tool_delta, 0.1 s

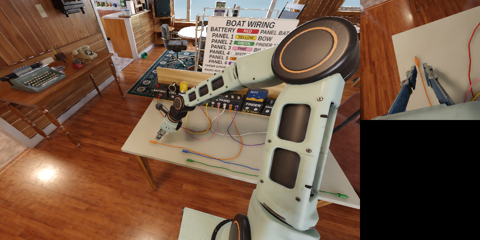R -109 562 438, -46 88 14, 29 0 96, 22. Base. Camera 637, 0 72 70, 100 0 0

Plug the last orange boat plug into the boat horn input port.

R504493515503501496500 B500500500
